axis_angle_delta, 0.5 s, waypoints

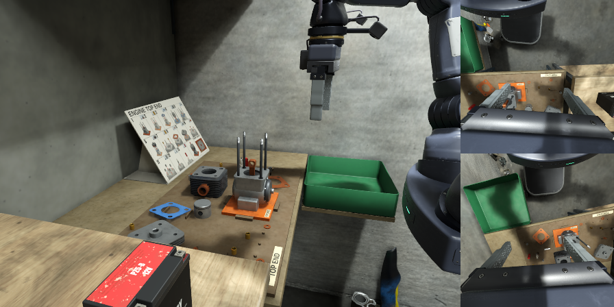R 429 -120 1192, 0 0 -100, 0 100 0, 110. L 388 219 1140, 0 0 -100, 0 100 0, 110. Base. Camera 309 838 1242, 39 -86 -31, -91 -41 -1

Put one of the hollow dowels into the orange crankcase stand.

right position: 0.0 0.0 0.1
left position: 0.0 0.0 0.1
base: 1.7 0.4 0.9
